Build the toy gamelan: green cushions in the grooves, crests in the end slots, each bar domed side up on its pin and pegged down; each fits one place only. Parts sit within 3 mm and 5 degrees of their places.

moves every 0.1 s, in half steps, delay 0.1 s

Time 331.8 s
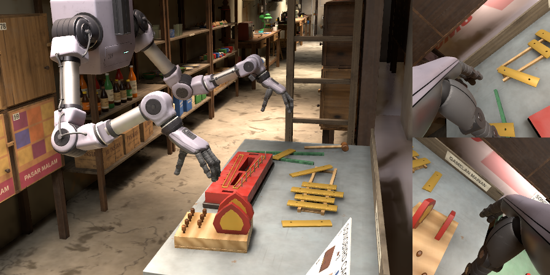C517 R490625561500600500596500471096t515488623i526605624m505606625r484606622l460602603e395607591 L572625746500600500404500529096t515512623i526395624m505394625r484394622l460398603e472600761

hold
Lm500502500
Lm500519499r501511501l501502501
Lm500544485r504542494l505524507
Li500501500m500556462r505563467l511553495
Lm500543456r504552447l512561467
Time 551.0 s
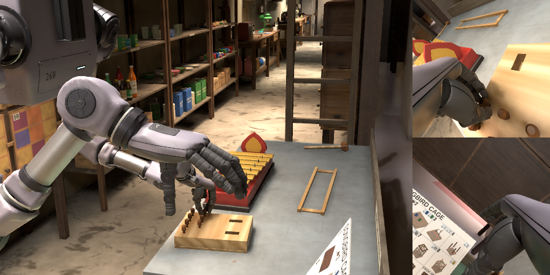C517 R497578412534593490592465485096t515488623i526605624m505606625r484606622l460602603e399596429 L494671600500600500427500432013t516468624i522440626m505439625r489460566l473463560e397602596

Lt499496500i499506500m500505500
Lt500495500i499507500m500505500
Lt501495499i500503499m500502499l500500499
Lt502487496i500506497m500505497r500500498l500500498
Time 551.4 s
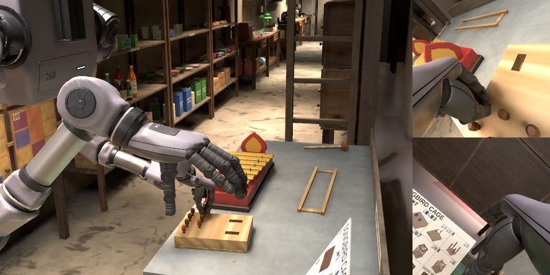C517 R497578412534593490592464485096t515488623i526605624m505606625r484606622l460602603e399596429 L494671600500600500427500432007t515466625i521445627m505443626r489460566l473463560e398602596

Lt502480492i499509495m500508495r500500497l500500497
Lt502482493
Lt501488496i500506497m500506497r500500497l500500497
Lt501489496m500507497r500500497
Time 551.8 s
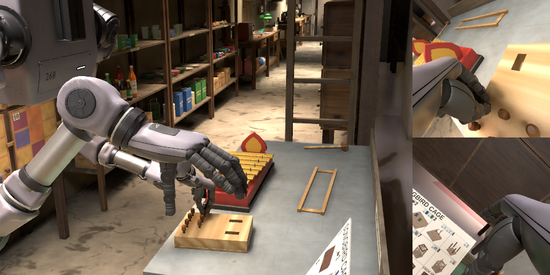C517 R497578412534593490592465485096t515488623i526605624m505606625r484606622l460602603e399596429 L494671600500600500427500432004t515463624i521445625m505442625r489460563l473463557e397602596

Ll500500498
Li499507497r500500497l500500498
L500490500t501487495m500508496l500499498
L500472500r500499497l500499498
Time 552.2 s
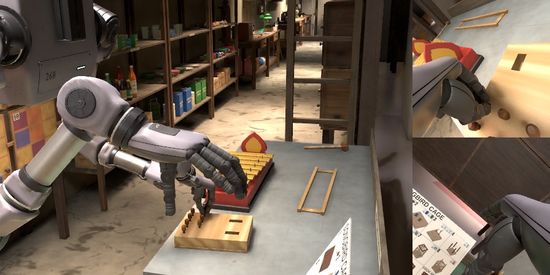C517 R497578412534593490592465485096t515488623i526605624m505606625r484606622l460602603e399596429 L494671600500600500427500432005t515464624i521445625m505442625r489460559l473463554e397602596

L500456500t501486495l500499498
L500448500r500499498l500499498
L503434504r500499499
L506412511500496500500t501485495i499507497r500499499l500499499
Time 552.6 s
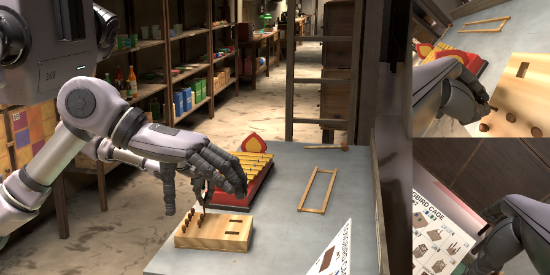C517 R497578412534593490592465485096t515488623i526605624m505606625r484606622l460602603e399596429 L494660600500600500427500432004t515464624i521446625m505442625r488459557l473461552e396601598

L513398524500492500500t501484494i499508497m500509496r500499499l500499499
L521398539500486500500t502482494i499509497r500499499
L531412555500480500500
L539428568500476500500
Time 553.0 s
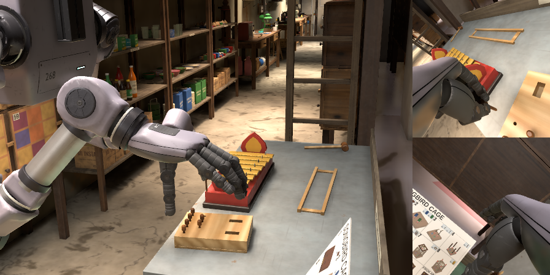C517 R497578412534593490592465485096t515488623i526605624m505606625r484606622l460602603e399596429 L498640607500600500434500425004t515463624i521446625m505442625r488457556l472460551e402599612

L540446572502474502500t502483493m500510495
L537466566502478502500
L524482544500484502500
L510492521500492500500
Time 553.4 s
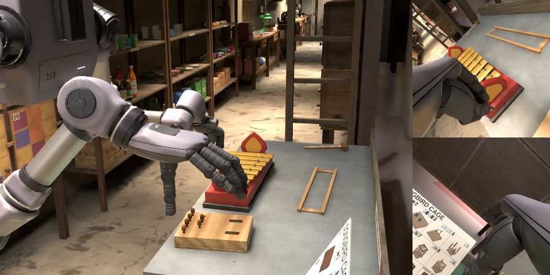C517 R497578412534593490592464485096t515488623i526605624m505606625r484606622l460602603e399596429 L505632620500600500446500416004t515463624i521446625m505442625r488457556l472460551e416589633

L503498506
L500502500
hold
B500503500
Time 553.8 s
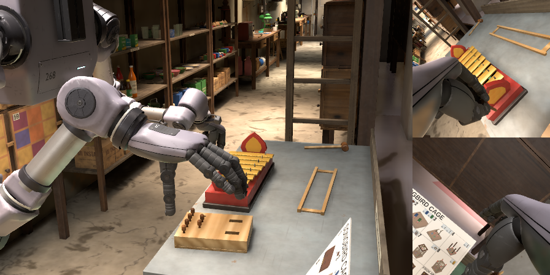C517 R497578412534593490592465485096t515488623i526605624m505606625r484606622l460602603e399596429 L505631621500600500447500415004t515463624i521446625m505442625r488457556l472460551e416589634

B498510500
B496520500
B494531500
B493542500
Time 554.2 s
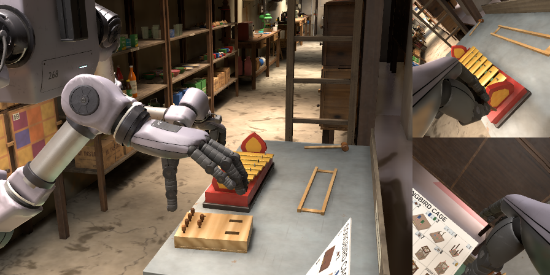C517 R498577419534593490592465485096t515488623i526605624m505606625r484606622l460602603e400596436 L506632628500600500447500415004t515463624i521446625m505442625r488457556l472460551e417589641

B492551500
B490558500
B489562499
B488566499
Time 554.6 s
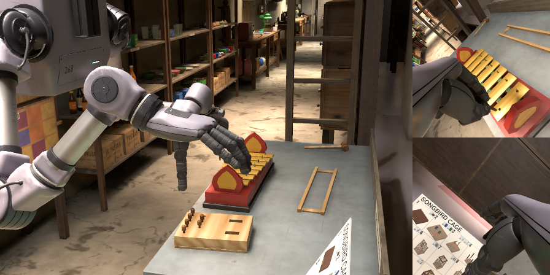C517 R501577439534593490592465485096t515488623i526605624m505606625r484606622l460602603e403596453 L509632648500600500447500415004t515463624i521446625m505442625r488457556l472460551e420589657

B488568500
B488570500
B489567500
B489564499
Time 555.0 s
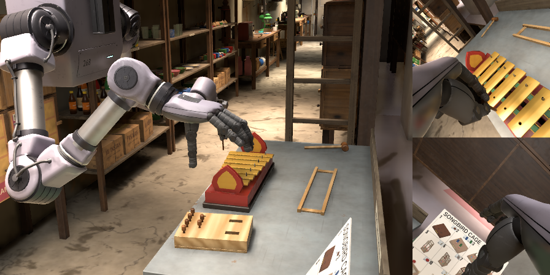C517 R506578471534593490592465485096t515488623i526605624m505606625r484606622l460602603e408596488 L514631681500600500447501415004t515463624i521446625m505442625r488457556l472460551e425589693

B490558500
B491552500
B492544500
B494534499
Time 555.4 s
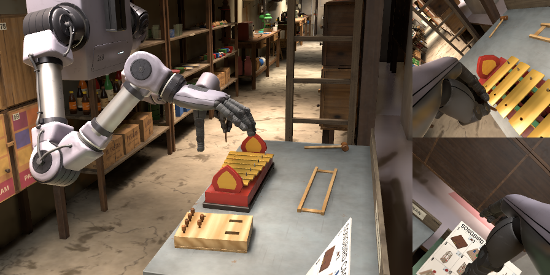C517 R509578494534593490592465484096t515488623i526605624m505606625r484606622l460602603e411596511 L517631703500600501447501415004t515463624i521446625m505442625r488457556l472460551e428589715

B496523500
B498513500
hold
hold
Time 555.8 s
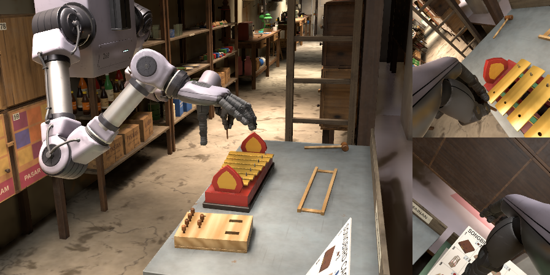C517 R510578500534593490592465484096t515488623i526605624m505606625r484606622l460602603e412596518 L518631710500600500447500415004t515463624i521446625m505442625r488457556l472460551e429589722

hold
hold
hold
hold
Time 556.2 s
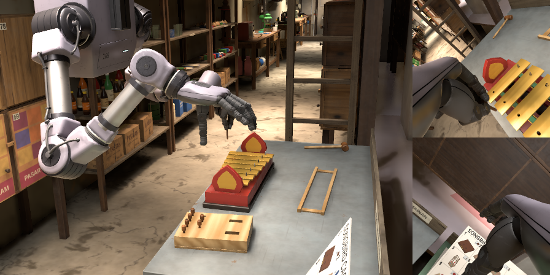C517 R510578500534593490592465484096t515488623i526605624m505606625r484606622l460602603e412596517 L518631709500600500447500415004t515463624i521446625m505442625r488457556l472460551e429589722

hold
L512500522500492500500
L525502548500482500500
L540514572500474500500
L543532580500472500500
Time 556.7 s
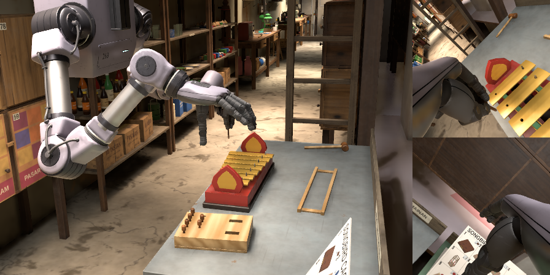C517 R510578500534593490592465484096t515488623i526605624m505606625r484606622l460602603e411596517 L521632716500600500454500411004t515463624i521446625m505442625r488457556l472460551e435583729

L537554568500474500500
L528566554500480500500t501484494i499509496
L513566528500488500500
L504552511
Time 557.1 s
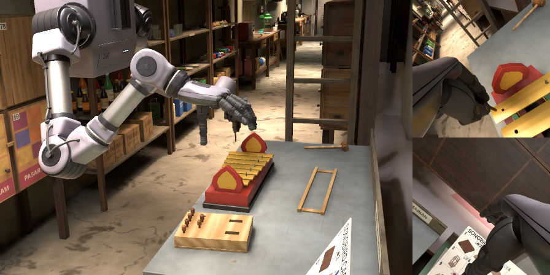C517 R510578500534593490592465484096t515488623i526605624m505606625r484606622l460602603e412596517 L528644729499600500470499405004t515463624i521446625m505442625r488457556l472460551e441587725

L500530502
hold
hold
hold
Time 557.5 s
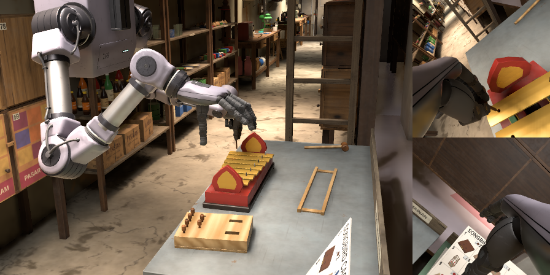C517 R510578500534593490592464484096t515488623i526605624m505606625r484606622l460602603e412596517 L528649730500600500470500404004t515463624i521446625m505442625r488457556l472460551e440589722

hold
hold
L500502500
L502508502500500502500
L504512501501500504500
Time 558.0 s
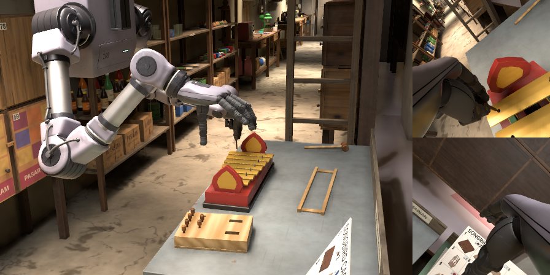C517 R510578500534593490592465484096t515488623i526605624m505606625r484606622l460602603e412596517 L528650730499600500470500405004t515463624i521446625m505442625r488457556l472460551e441590721

L502510500
L500510500
L500510500
L500508500
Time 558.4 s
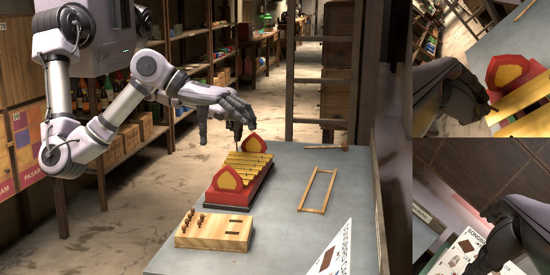C517 R510578500534593490592465484096t515488623i526605624m505606625r484606622l460602603e412596517 L529652730498600500470500405004t515463624i521446625m505442625r488457556l472460551e441591719

L500506500
L500506502
L500508500
L500510500
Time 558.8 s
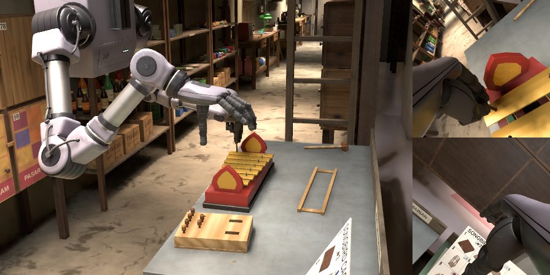C517 R510578500534593490592465484096t515488623i526605624m505606625r484606622l460602603e412596517 L529653730498600500470500405004t515463624i521446625m505442625r488457556l472460551e441592719

L500510500
L500510500
L500512498
L500512498
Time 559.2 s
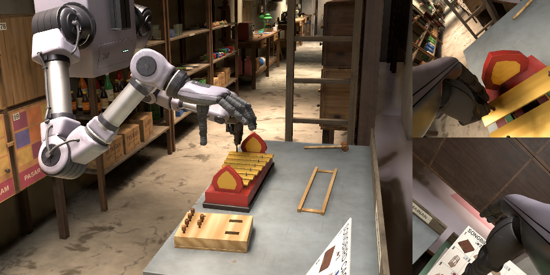C517 R510578500534593490592465484096t515488623i526605624m505606625r484606622l460602603e412596517 L529655730498600500470500405004t515463624i521446625m505443625r488457556l472460551e441593717

L500510500
L500510500
L500508500
L500506500
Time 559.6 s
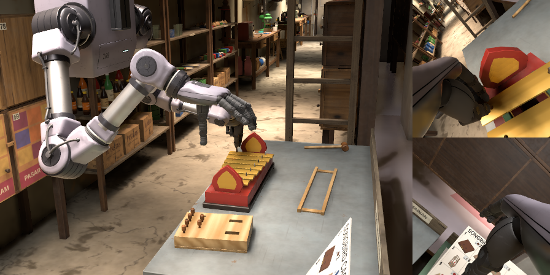C517 R510578500534593490592465484096t515488623i526605624m505606625r484606622l460602603e412596517 L529658730498600500470500405004t515463624i521446625m505443625r488457556l472460551e441594715

L500506500
L500508500
L500508498
L500510500
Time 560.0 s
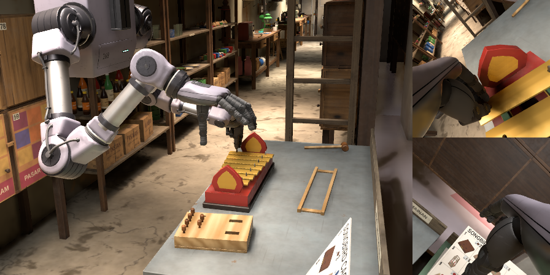C517 R510578500534593490592465484096t515488623i526605624m505606625r484606622l460602603e412596517 L529659730498600500470500405004t515463624i521446625m505443625r488457556l472460551e441595715

L500512500
L500512500
L500512500
L500512500t502484494m500511494
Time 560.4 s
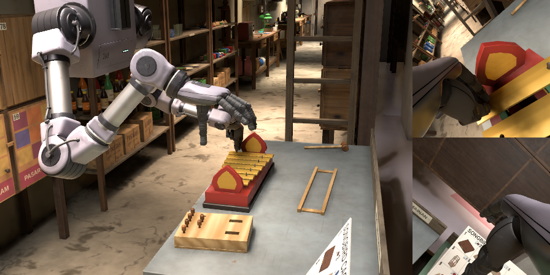C517 R510578500534593490592465484096t515488623i526605624m505606625r484606622l460602603e412596517 L529662730498600500470500405004t515463624i521446625m505443625r488457556l472460551e442596713

hold
L500504500
hold
hold
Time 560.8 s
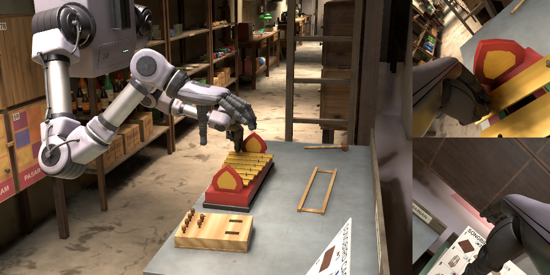C517 R510578500534593490592465484096t515488623i526605624m505606625r484606622l460602603e412596517 L529663730498600500470500405004t515464624i521446625m505443624r488457556l472460551e442596712

hold
L500502500t501491498i500504499m500505498
Lt499500500i500501500m500501500
Lt500501500i500499500m500499500
hold
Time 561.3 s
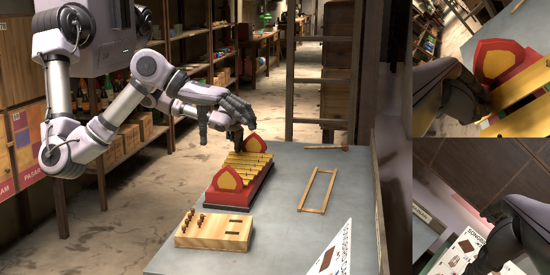C517 R510578500534593490592465484096t515488623i526605624m505606625r484606622l460602603e412596517 L529663730498600500470500405006t515465624i521446625m505442625r488457556l472460551e442596712

Lt500500499i500498499m500499499
Lt500500499i500498500m500499500
Lt500504500i501494500m500495500
Lt500508500i501489500m500492500r500502505l500501504
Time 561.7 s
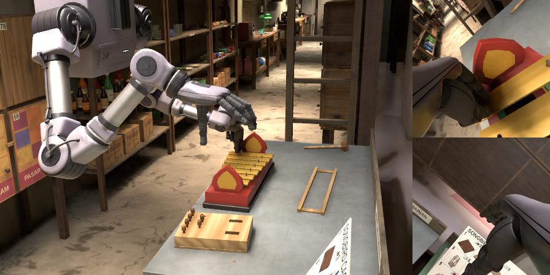C517 R510578500534593490592465484096t515488623i526605624m505606625r484606622l460602603e412596517 L529663730498600500470500405009t515466623i521444625m505440625r488457556l472460551e442596712

Lt500507501i501490500m500494500r500503506
L500490498t500503500i500496500m500498500r500503507l500501504
L500472498t500501501i500498501m500500501r500501506l500501505
L496452489500504500500
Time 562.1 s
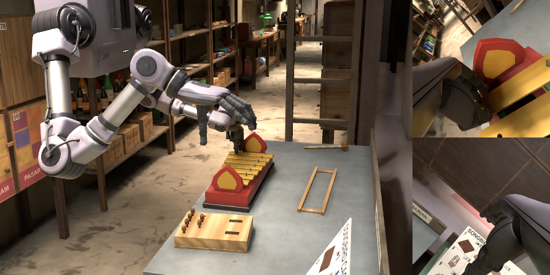C517 R510578500534593490592465484096t515488623i526605624m505606625r484606622l460602603e412596517 L529662730498600500470500405024t515473624i522434625m505434625r489460562l473461555e441595713

L492436467500512500500l500501504
L487440439500518500500r500500501
L480456416500526500500
L479474408500528500500
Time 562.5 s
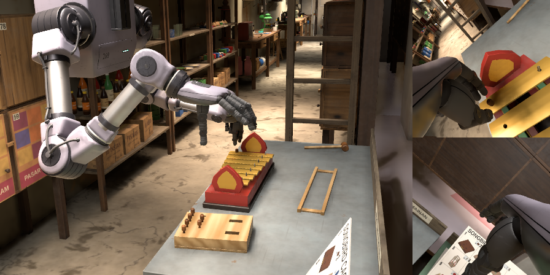C517 R510578500534593490592465484096t515488623i526605624m505606625r484606622l460602603e411596517 L527649721499600501461500408025t515473625i522433626m505434626r489460565l473462559e436595714

L482490422500526500500
L490498445498518498500
L495500474
L499500494500502500500
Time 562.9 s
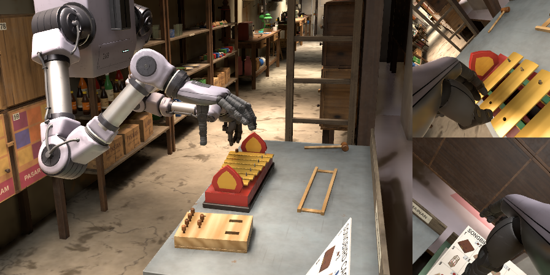C517 R510578500534593490592465484096t515488623i526605624m505606625r484606622l460602603e412596517 L524647707499600501448501415025t515473625i522433626m505434626r489460566l473462560e431599706

hold
hold
B500498500
B499491500
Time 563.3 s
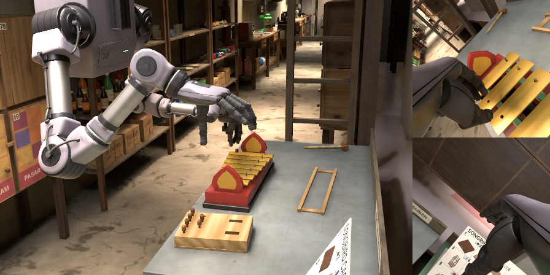C517 R510578500534593490592465484096t515488623i526605624m505606625r484606622l460602603e411596517 L524647707499600501447501415025t515473625i522433626m505434626r489460566l473462560e431600705

L500500498 B498480500
B497469500
B497459500
B496450500
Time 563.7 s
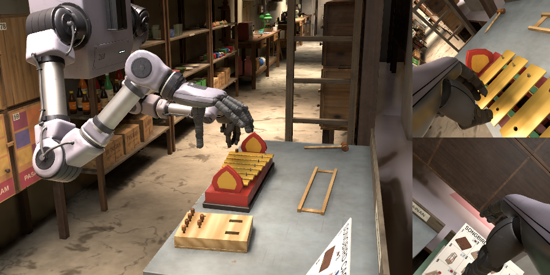C517 R506578491534593490592465484096t515488623i526605624m505606625r484606622l460602603e407596506 L520647698499600501447500415025t515473625i522433626m505434626r489460566l473462560e426600694

B495444499
B494438499
B494433500
B494430500
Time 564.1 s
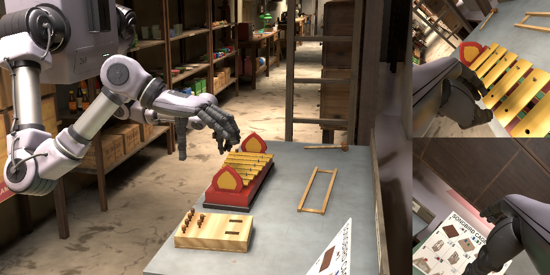C517 R496578469534593490592464484096t515488623i526605624m505606625r484606622l460602603e397596483 L511647676499600501447501415025t515473625i522433626m505434626r489460566l473462560e416600671

B494430500
B493431500
B494436500
B495442499
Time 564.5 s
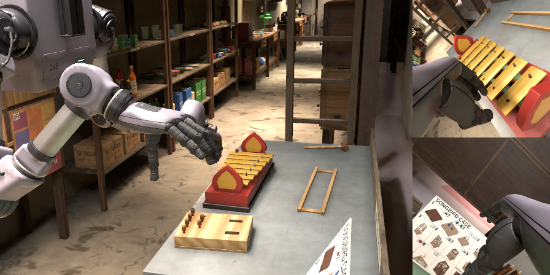C517 R486578445534593490592464484096t515488623i526605624m505606625r484606622l460602603e388596462 L500647651499600501447500415025t515473625i522433626m505434626r489460566l473462560e407600650

B495447499
B496455500
B497465500
B498475500
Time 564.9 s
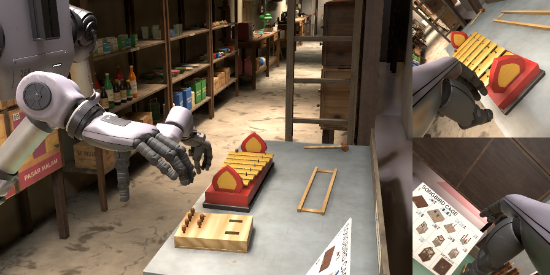C517 R476578422534593490592465484096t515488623i526605624m505606625r484606622l460602603e377596438 L490647629499600501447500415025t515473625i522433626m505434626r489460566l473462560e397600626

B499486500
hold
hold
hold
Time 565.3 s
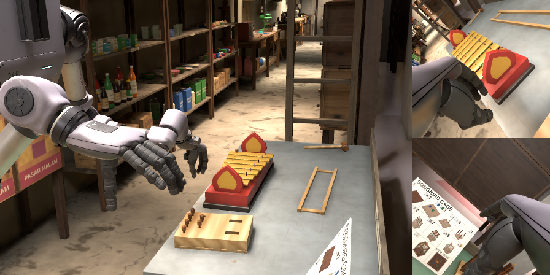C517 R474578417534593490592465484096t515488623i526605624m505606625r484606622l460602603e376596435 L489647624499600501447501415025t515473625i522433626m505434626r489460566l473462560e396600623

hold
hold
hold
L496504476500508500500
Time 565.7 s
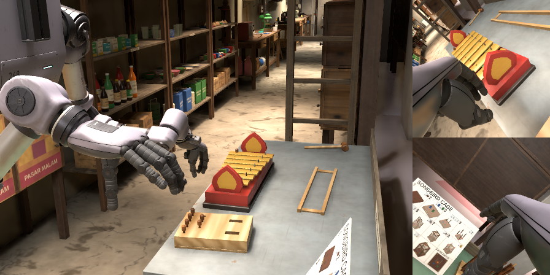C517 R474578418534593490592465484096t515488623i526605624m505606625r484606622l460602603e376596435 L489647624499600501447501415025t515473625i522433626m505434626r489460566l473462560e396600623

L489510449500516500500
L482524424500524498500
L480536416500528498500
L482554422498526498500
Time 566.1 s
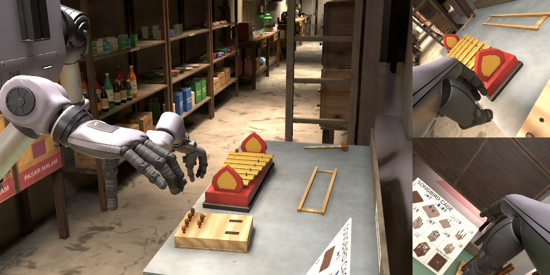C517 R474578417534593490592465484096t515488623i526605624m505606625r484606622l460602603e376596435 L487649615500600501438501421025t515473625i522433626m505434626r489460566l473462560e391603614

L487566439498520498500
L492564465500512500500
L495548487500506500500
L500526498
